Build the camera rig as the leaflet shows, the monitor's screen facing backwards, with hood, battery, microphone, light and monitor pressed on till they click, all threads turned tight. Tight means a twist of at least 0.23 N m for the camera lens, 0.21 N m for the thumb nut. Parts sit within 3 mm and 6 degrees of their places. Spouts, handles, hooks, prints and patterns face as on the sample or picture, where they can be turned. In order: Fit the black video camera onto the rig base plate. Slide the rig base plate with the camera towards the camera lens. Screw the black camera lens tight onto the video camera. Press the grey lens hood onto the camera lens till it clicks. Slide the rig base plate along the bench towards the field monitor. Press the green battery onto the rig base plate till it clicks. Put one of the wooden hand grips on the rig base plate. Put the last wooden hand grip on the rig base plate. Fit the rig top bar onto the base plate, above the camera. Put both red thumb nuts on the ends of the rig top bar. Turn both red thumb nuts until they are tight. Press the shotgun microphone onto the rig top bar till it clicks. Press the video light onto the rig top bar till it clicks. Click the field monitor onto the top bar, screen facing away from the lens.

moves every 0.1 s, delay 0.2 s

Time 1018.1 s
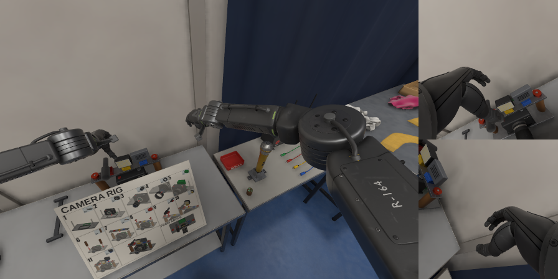C544 R487613385504593536426479563040t513513605i520566605m505566606r492534556l482533550e555553306 L415609353509596527549519415069t512502605i520420606m506420605r492466556l482467550e376557263

hold
hold
hold
hold
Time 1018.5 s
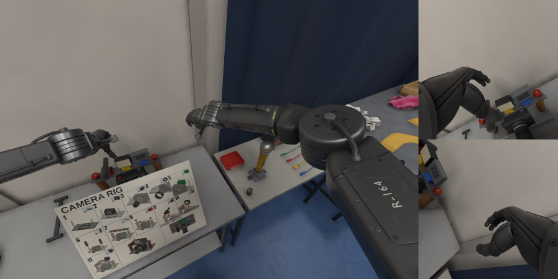C544 R487613385504593536426479563040t513513605i520566605m505566606r492534556l482533550e555553306 L415609353509596527549519415069t512502605i520420606m506420605r492466556l482467550e376557263

done
